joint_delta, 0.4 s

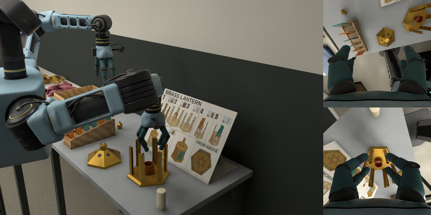R joints 114 28 -115 100 -72 74 79, 464 -90 182, 1 0 -100, -97 26 -1, 36, tips 18 -27 131, 19 26 131, -19 27 131, -19 -26 131. L joints -13 132 33 110 -47 88 -53, 395 264 360, 0 0 -100, 0 -100 0, 112, tips 19 66 131, 19 -66 131, -19 -66 131, -19 66 131. Torso joints 699. Base. Camera 61 -1004 704, 40 84 -35, 90 -43 1

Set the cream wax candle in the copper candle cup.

R501691400622406444430499i500500500m500501500r500499500 L500500500500499500500500 B500500500
